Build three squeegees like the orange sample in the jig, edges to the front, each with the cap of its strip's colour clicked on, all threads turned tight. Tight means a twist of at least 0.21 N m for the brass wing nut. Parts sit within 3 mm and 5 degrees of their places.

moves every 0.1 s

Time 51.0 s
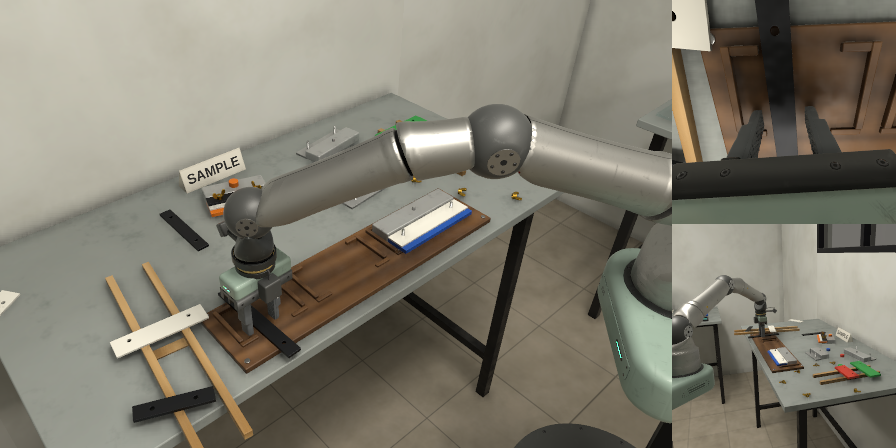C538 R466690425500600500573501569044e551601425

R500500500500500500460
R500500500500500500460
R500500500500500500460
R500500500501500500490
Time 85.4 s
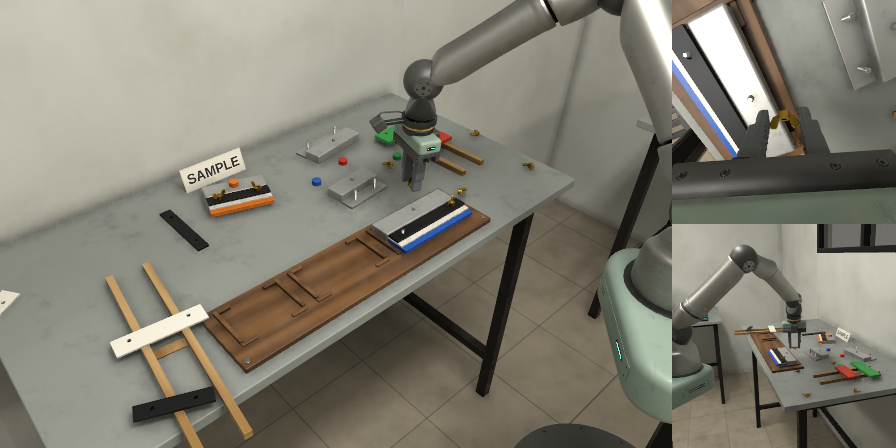C538 R537676508504600502461500592031e610569493

R491498453515499465500
R491498454514498467500e432525470
R491497458513498470500
R492501466511499475500
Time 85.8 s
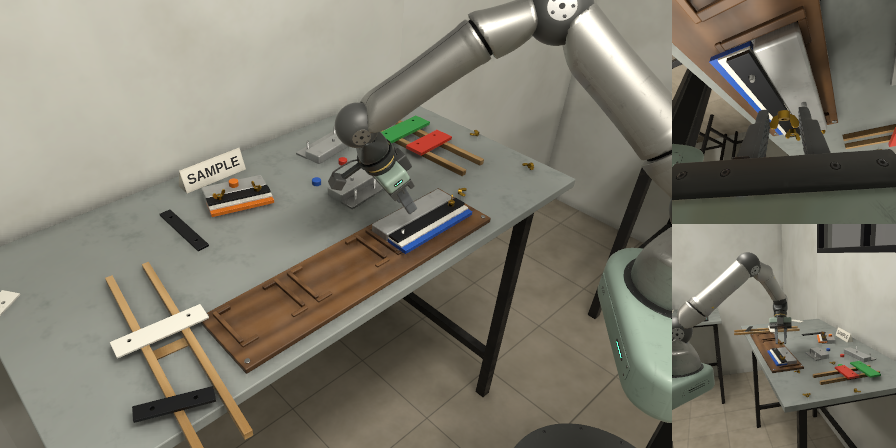C538 R533674488550584523459500591031e581577479

R494506473508500481500
R497510485504500489500
R499512494
R500508499
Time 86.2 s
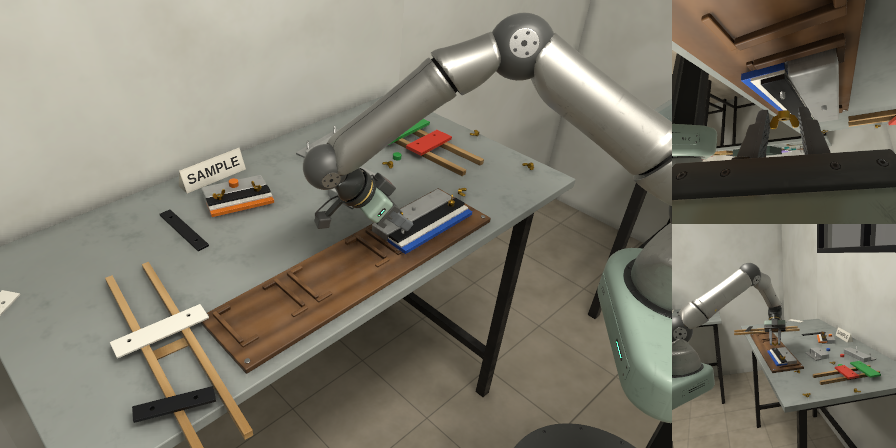C538 R531678480564571529459500591031e569587472

R500503500500500500500
R500500500
hold
hold
R500503500
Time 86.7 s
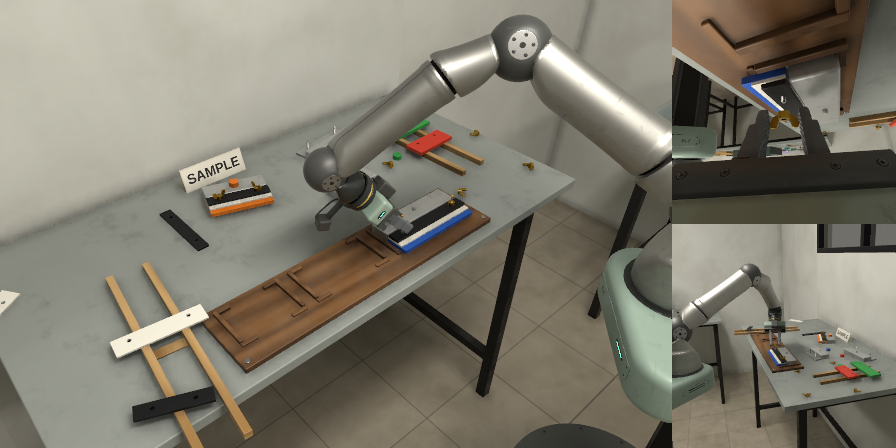C538 R531679480564571529459500591031e569587472

R499506500
R499506500
R500505500
R500504500
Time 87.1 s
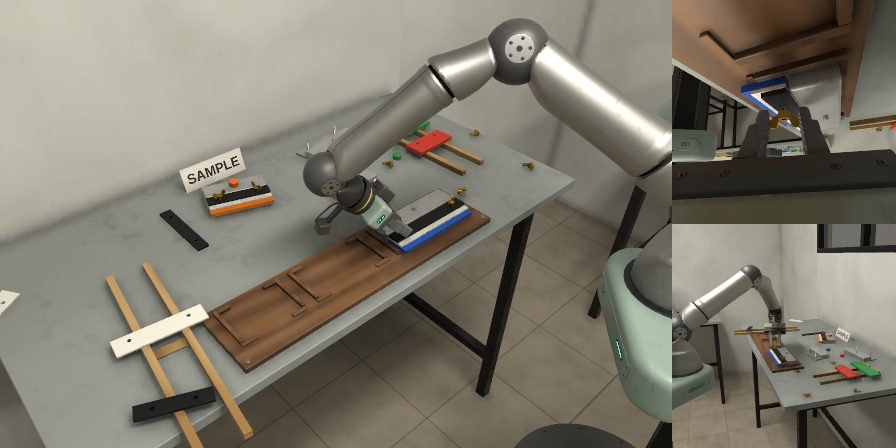C538 R531681480564571529459500591031e568589472

R500503500
hold
hold
hold
R500500500500500500513
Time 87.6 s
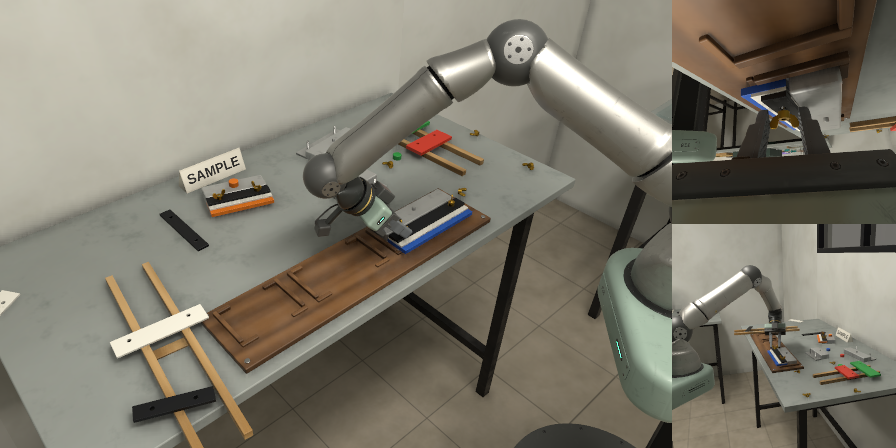C538 R531682480564571529459500591031e568589472

hold
R500499500
hold
R499499500498500504500
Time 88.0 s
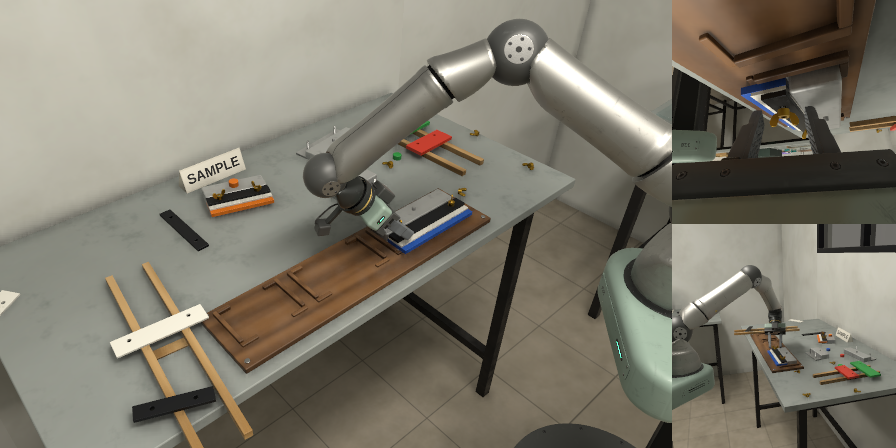C538 R531681480564571529459500591044e568589472

R498499499496500510500
R496499498492500518500e526477514
R494498497488500525500e538470520
R494498498486500530500e547466521
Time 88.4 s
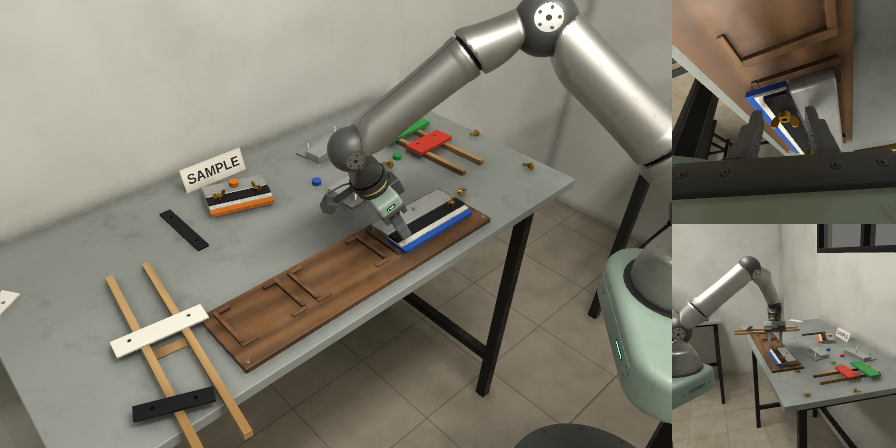C538 R529681479539591517459500591044e579579478

R493498497486500531500e550469520
R493498497488500527500e544478517
R495499498490500521500
R495500501493500514460
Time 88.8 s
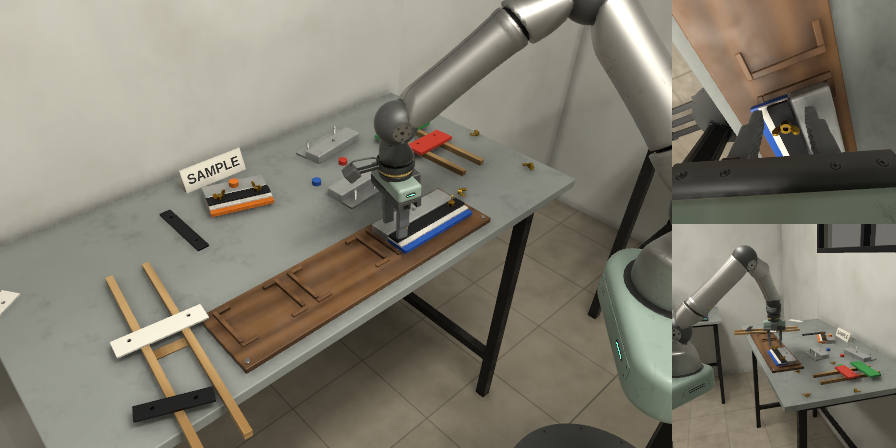C538 R526680478503600501459500591043e597569485

R495500508497500506460
R495501512499500501471
R497501514
R499500511
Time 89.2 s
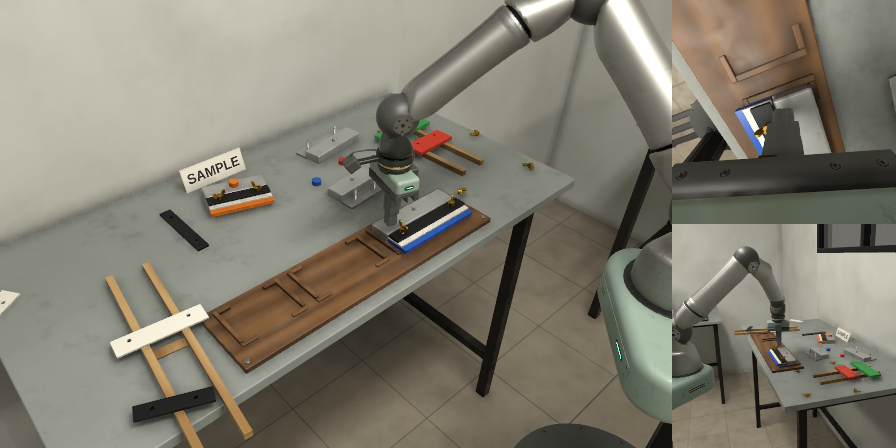C538 R525680484500600500459500591000e599570488

hold
hold
R500500500
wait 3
R514500505500492500500
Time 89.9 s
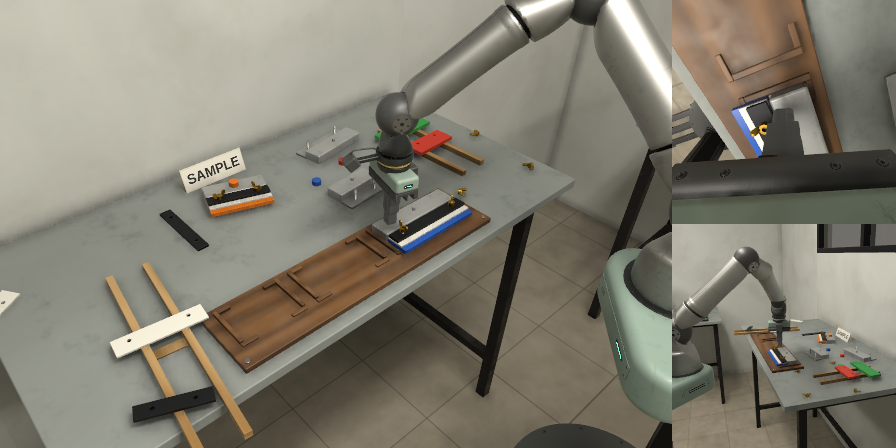C538 R525680484500600500457500590000e599571488

R527500509500484500500
R524500506500482500500
R514500498501483500500
R512501487500489500500
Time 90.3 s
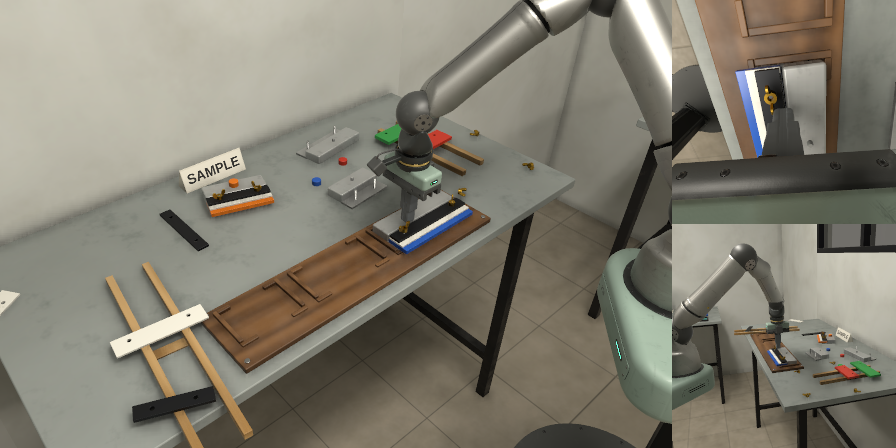C538 R534680485500600500436499577000e607568490

R514501479500495500500e506493496
R509500480
R498500484
R487500485
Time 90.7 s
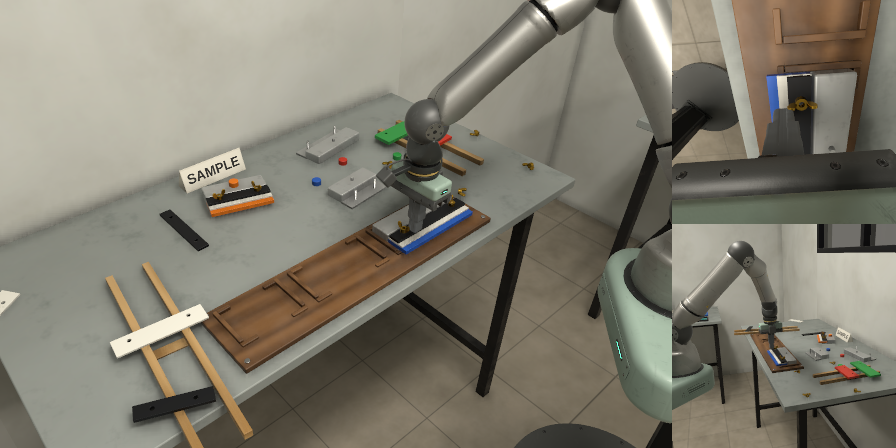C538 R536681478500600501434499575000e607566488

R480500485
R479500490
R484500501
R485500513
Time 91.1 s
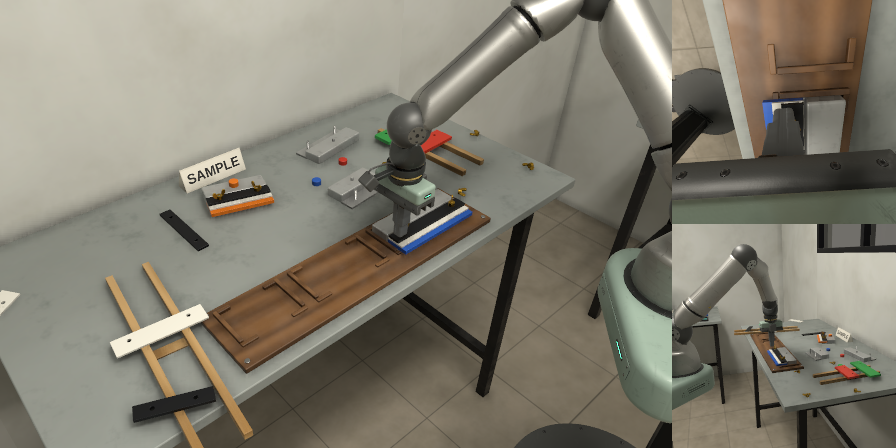C538 R528681475500600500434500575000e601568487

R484500521
R491500521
R502501517500500500500
R514500515
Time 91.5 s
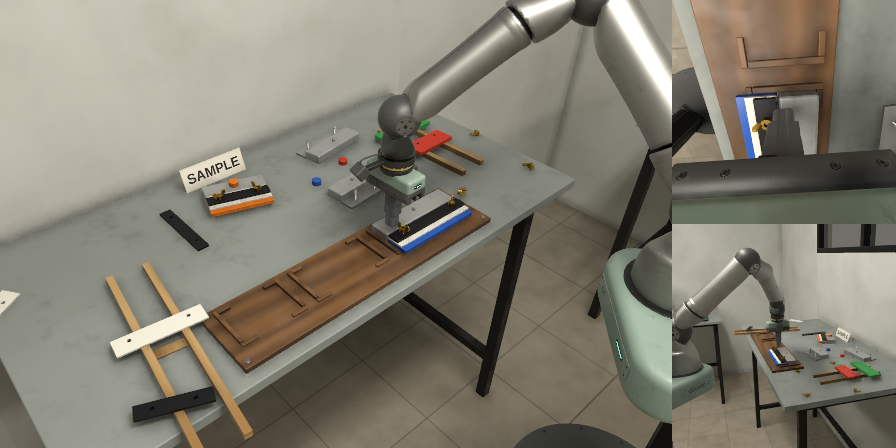C538 R526681483500600500434500575000e600572490

R521500515
R521500509
R516500498e511494501
R515500487
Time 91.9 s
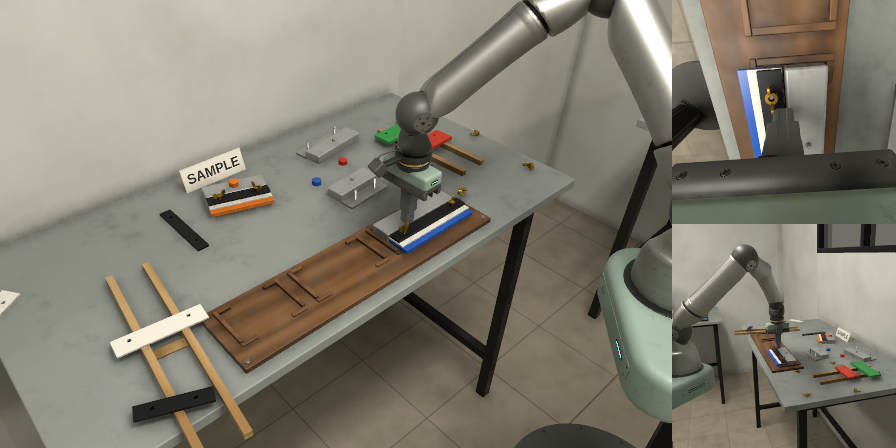C538 R534681485500600500434500575000e607569491

R515500480
R508500479
R498500483
R487501485
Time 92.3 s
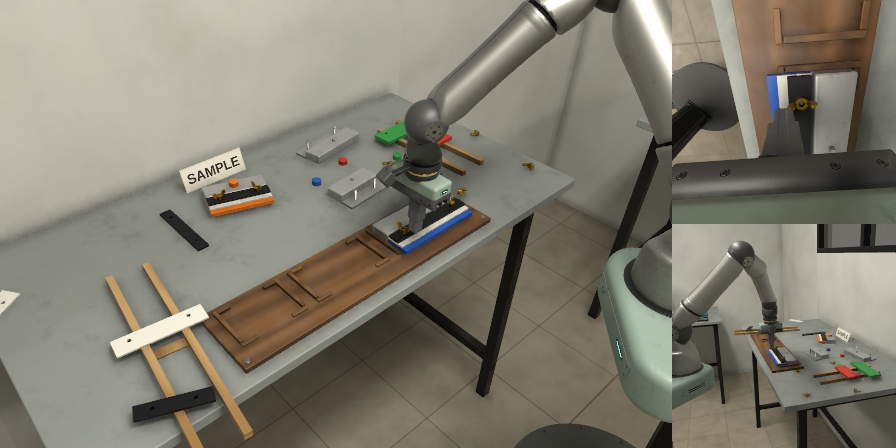C538 R536681478500600501434500575000e607565488

R480501485
R479500491
R484500502
R485500513
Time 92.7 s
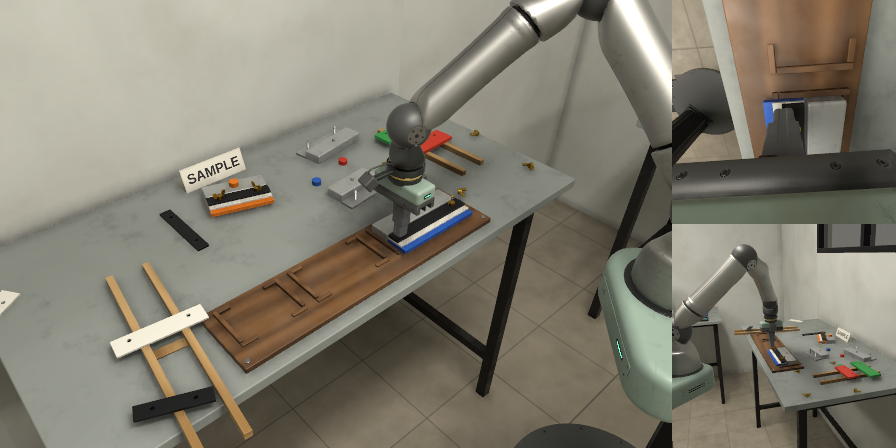C538 R528681476500600500434500575000e601568487

R485500520
R491500520
R502500517
R513500515e513499507
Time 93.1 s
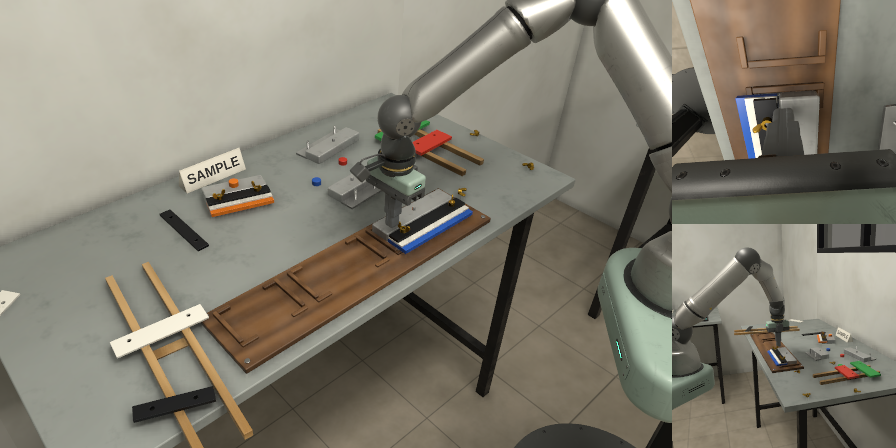C538 R526681483500600500434500575000e600571490

R520500516
R521500510
R516500498
R515501486
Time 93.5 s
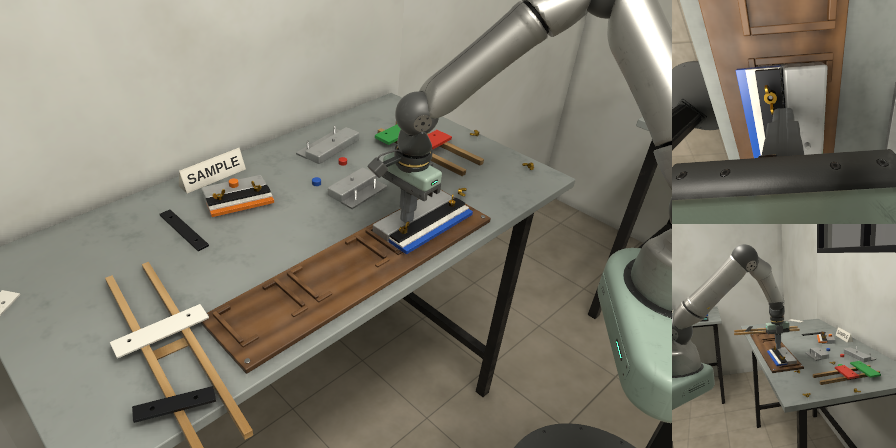C538 R534681485500600500434500575000e607569491

R515501479
R509500479
R498500483
R487500485
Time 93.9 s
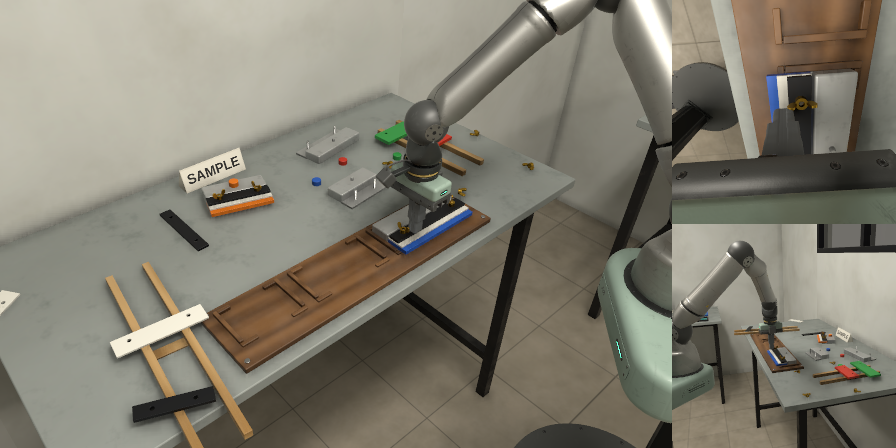C538 R536681477500600501434499575000e607565488

R480500485
R479500490
R484501502
R485500514e495512510
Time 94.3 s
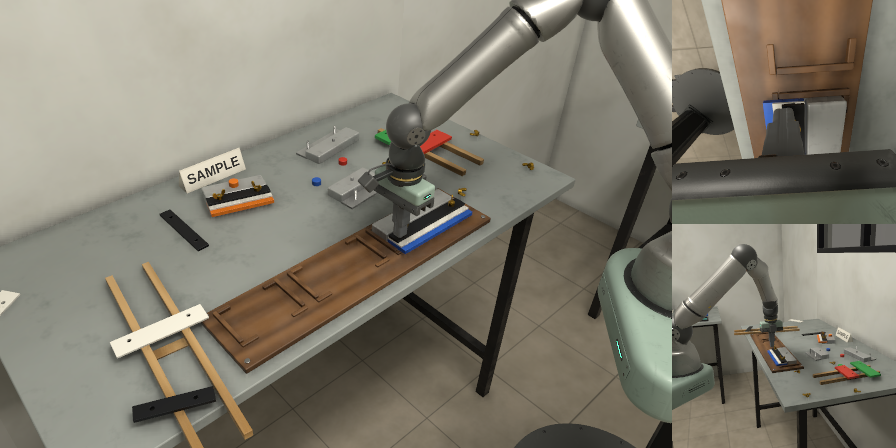C538 R529681475500600500434500575000e601568487

R485500520
R492500520
R502500516
R513500516
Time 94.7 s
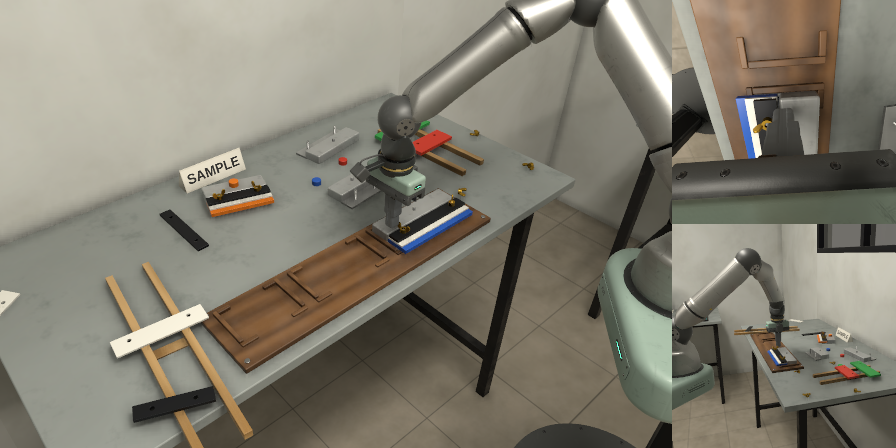C538 R525681482500600500434500575000e601572491

R520500516
R521500509
R516500498
R515501486
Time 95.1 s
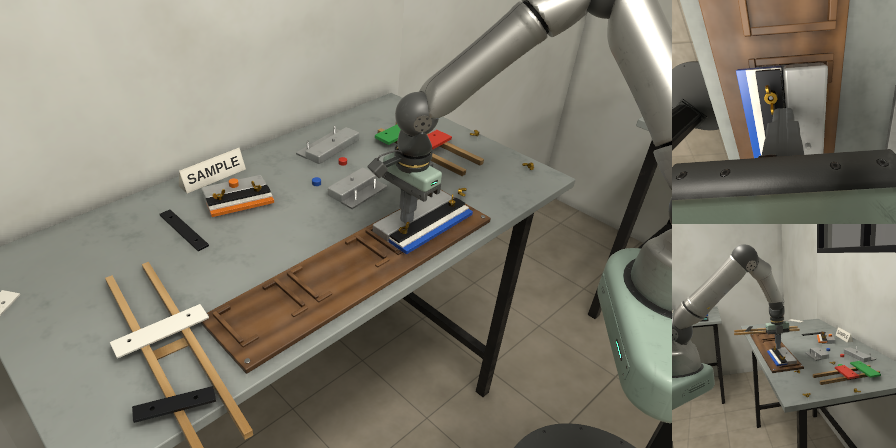C538 R534681485500600500434500575000e607569491

R515501479
R509501480
R498500484
R487500485
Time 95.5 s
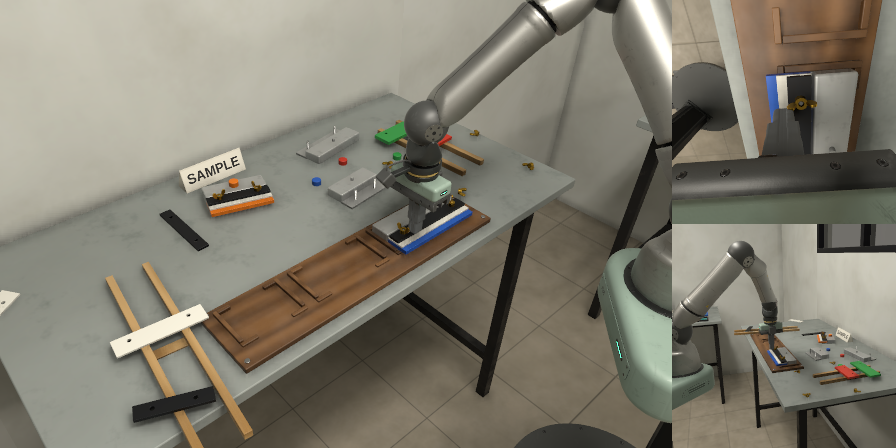C538 R536681478500600501434500575000e607566488

R480500484e484508500
R479500490
R485500500
R492500503
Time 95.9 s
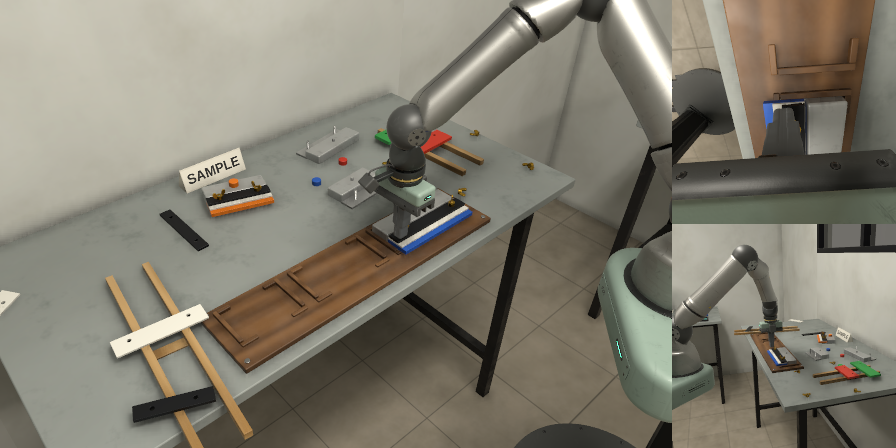C538 R529681475500600500434500575000e601569488

hold
hold
hold
R499500500500500500540
R499500500500500500540
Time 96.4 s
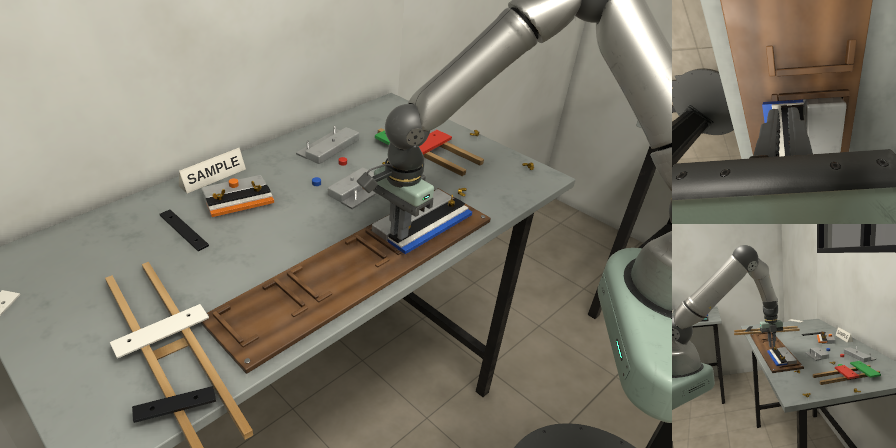C538 R528681475500600500434500575024e600569488

R499500500500500500533
hold
R501500503500512500500
R500500509500533501500
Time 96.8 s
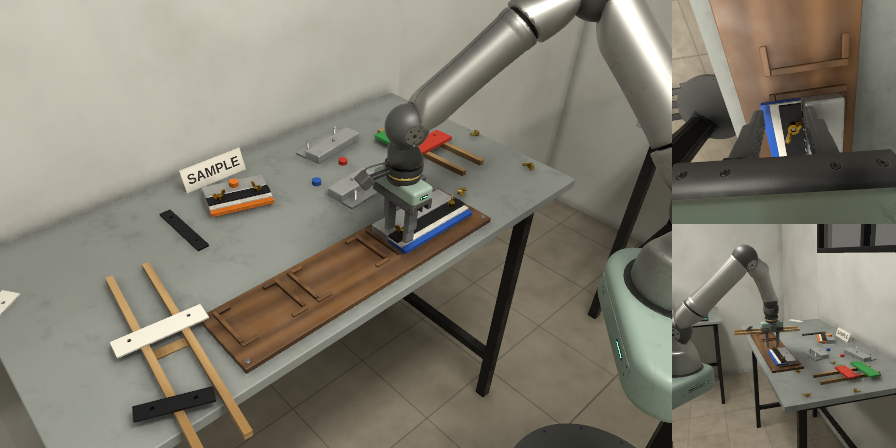C538 R528681476500600500446500584042e600569487

R502500512500547501500
R506500511500552500500e500490487
R506500508500545500500
R505500504500532500500
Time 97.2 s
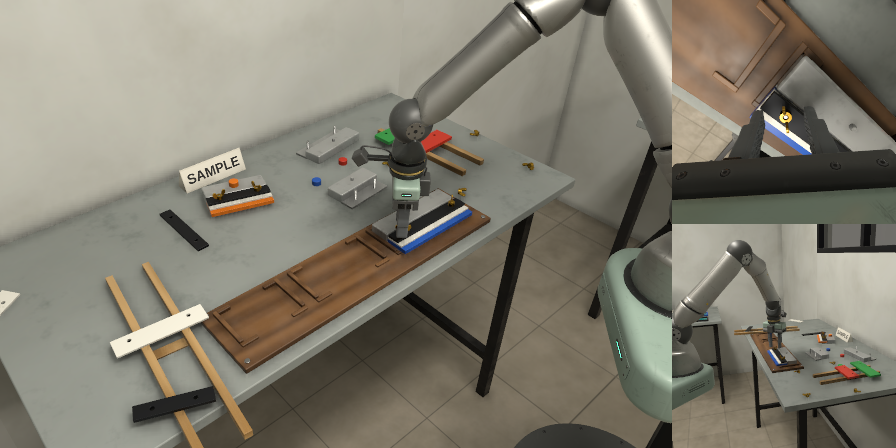C538 R530681480500600500513500599042e600565482

R504500501500518500460
R502501501500507500460
R500501500500508500479
R500501500500517500500
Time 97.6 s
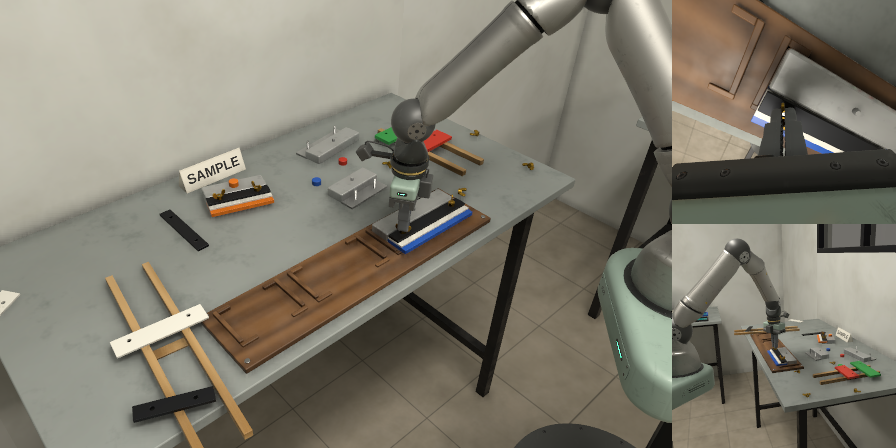C538 R531681480500600500532500595002e600563479

R500501500500530500500
R500501500499543500500
R500501500500549500500e494496486
R500501500500551500500
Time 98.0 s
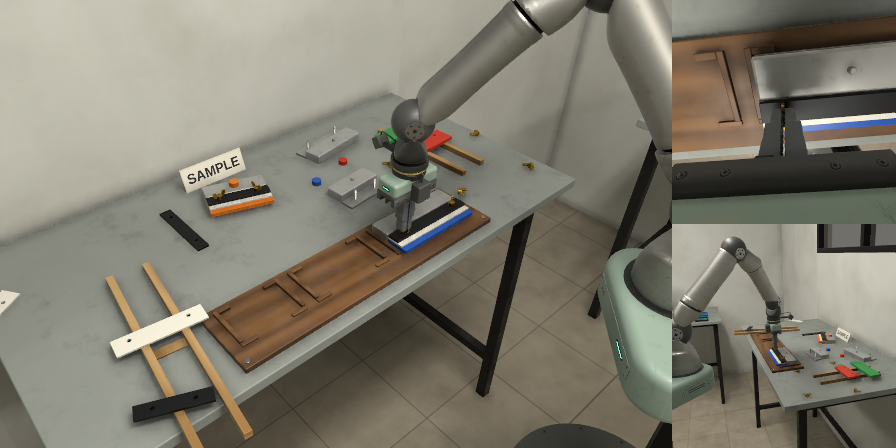C538 R531681480500600500583500556002e597561474

R500501500500552500500
R500501500500552500500
R500501500500546500500
R500501500500537500500
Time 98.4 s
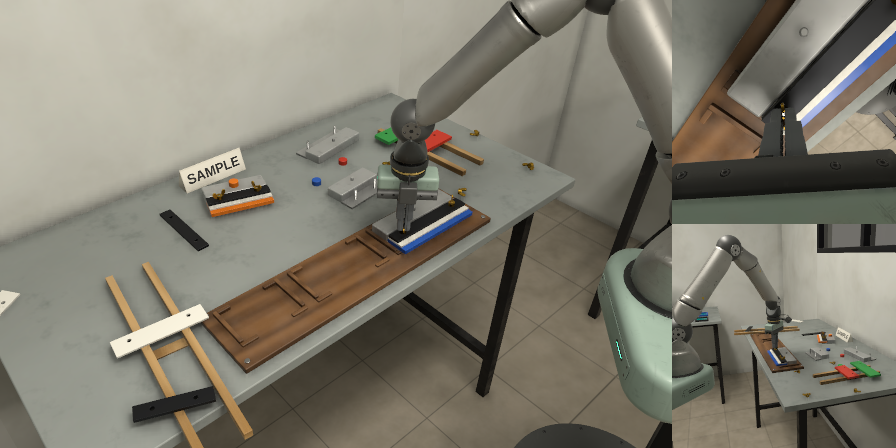C538 R531681480500600500599500487002e594559466

R500501500500525500500
R500501500500512500500
Re501500503
hold
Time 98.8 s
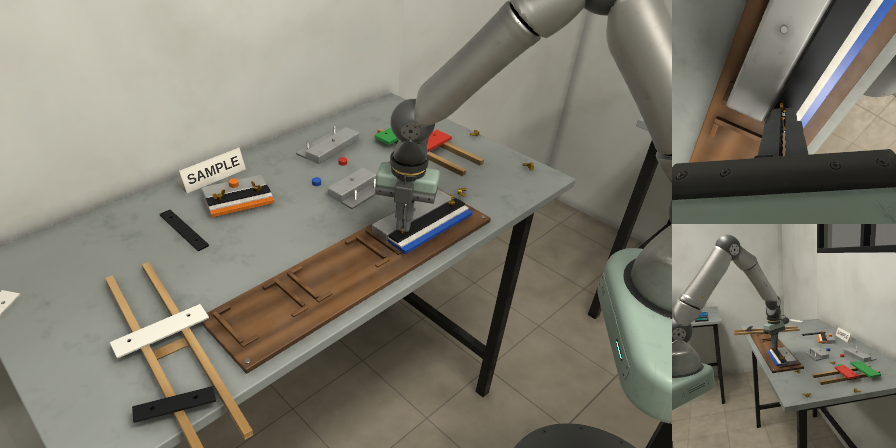C538 R531681480500600500596500472003e593559465

hold
hold
R500500500500501500533
R500499500
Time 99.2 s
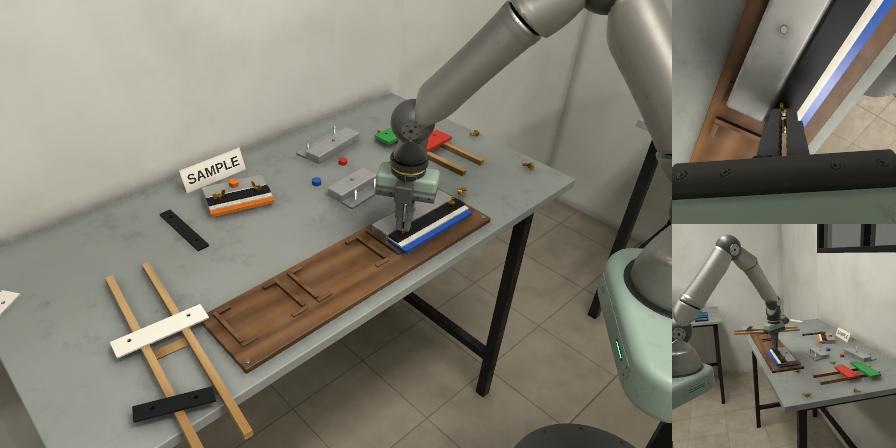C538 R531681480500600500596500472021e593559465

R500493500
R498486502500500500503
R492480511501499500500
R484480522503498499500
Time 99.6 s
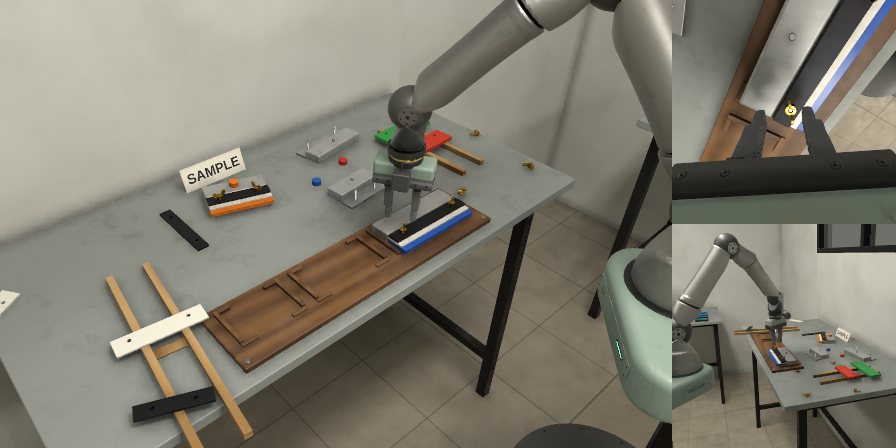C538 R528675484500600502596500473038e595557464

R473491534504496499500
R466503544505495498500
R463509549506495498500
R462509549507494499500
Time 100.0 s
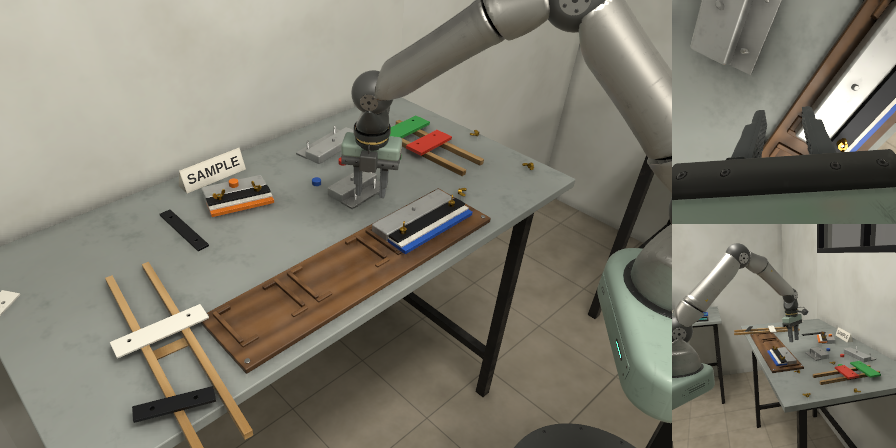C538 R514676503503600509598499480038e586567470

R462509549507494499500e473538519
R461510549507494500500
R462510549507494500500
R463509547507494500500
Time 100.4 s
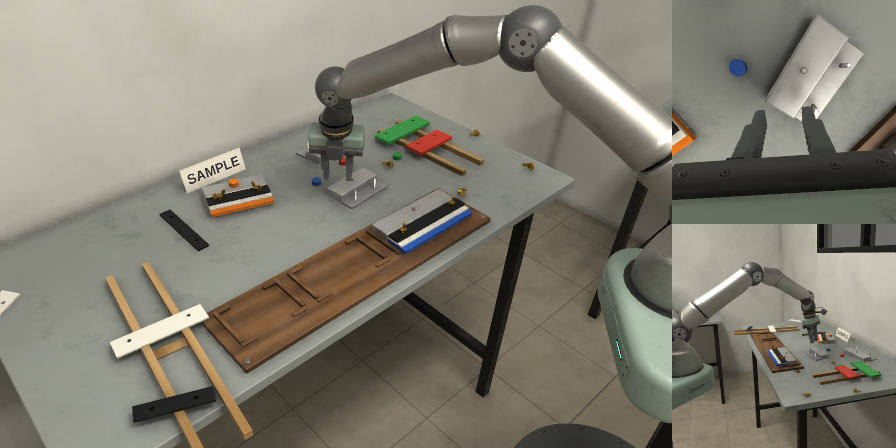C538 R497680525503598519599500489038e574585478

R468508541506495500500
R475506532505496500500
R482504522
R489502513502499501500
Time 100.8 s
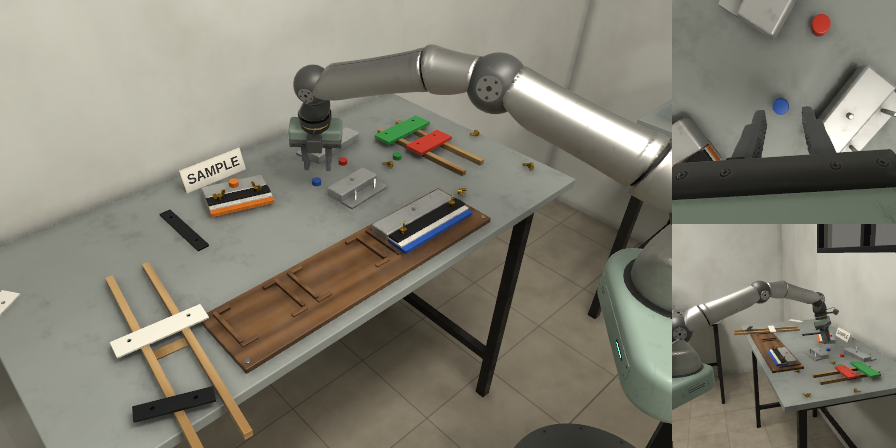C538 R487682537502597525600500493038e565606481

R495501506502499501500
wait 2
R500500500500500500500
hold
R500501500
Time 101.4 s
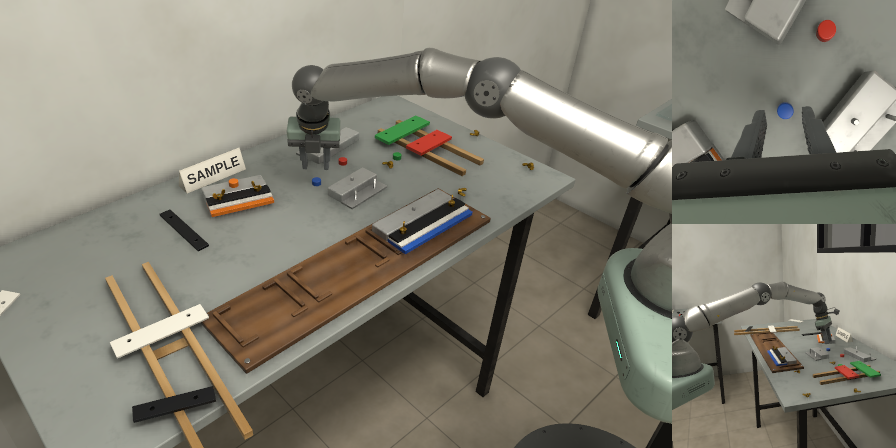C538 R486682538501597526600500494038e564608481

R500505500
R500511501
R501517501
R501521500
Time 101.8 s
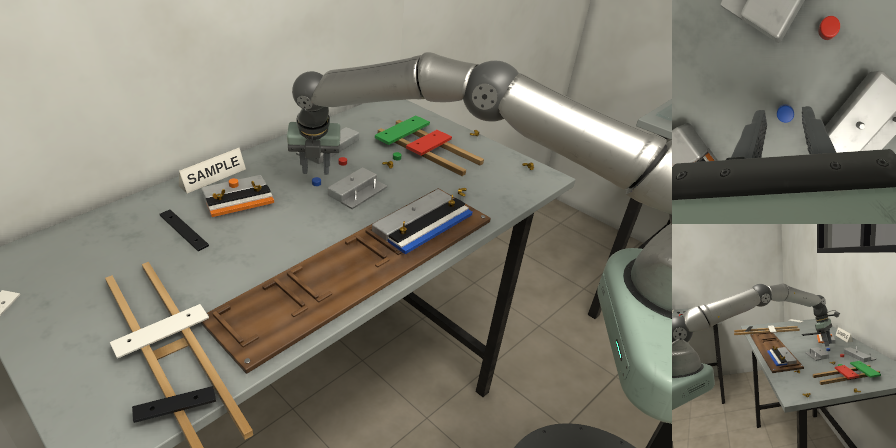C538 R487686538501597526600500494038e564609482

R501518500
R500512500
R500505500
hold
